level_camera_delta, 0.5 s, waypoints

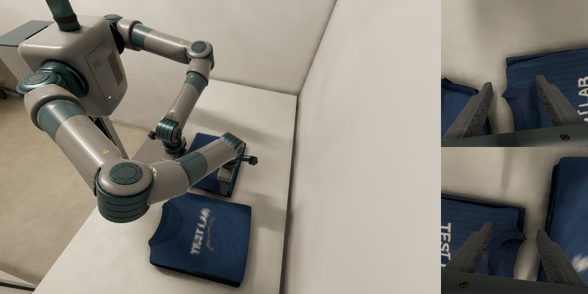R 51 752 440, 1 100 5, -28 5 -96, 70. L -153 751 500, 1 100 6, 27 -6 96, 70. Base. Camera 839, 3 76 65, 100 -4 0

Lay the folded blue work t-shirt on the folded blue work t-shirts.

R507548511509500497500 L506549513508500497500 B500500500
